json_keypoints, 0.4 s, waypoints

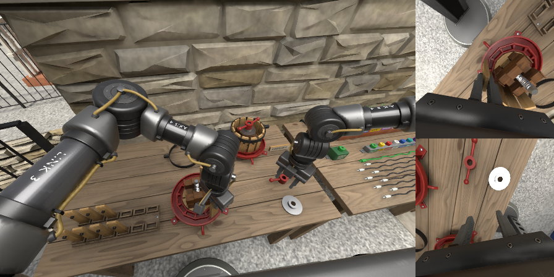R 400 -350 211, -1 1 -100, -83 -56 0, 50. L 345 -61 207, -1 1 -100, 83 55 0, 11. Base. Camera 130 -10 777, 68 -8 -73, -12 -99 0
{"right": {"points": [400.8, -350.9, 330.9, 429.1, -330.8, 210.9, 371.2, -369.5, 211.0]}, "left": {"points": [345.9, -62.0, 326.5, 358.0, -52.2, 206.5, 332.2, -69.2, 206.5]}, "base": [0.0, 0.0, 0.000]}

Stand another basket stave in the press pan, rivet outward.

{"right": {"points": [400.8, -349.8, 331.2, 429.1, -329.7, 211.2, 371.2, -368.4, 211.2]}, "left": {"points": [346.9, -64.6, 326.9, 354.5, -58.3, 206.9, 337.8, -69.4, 206.9]}}
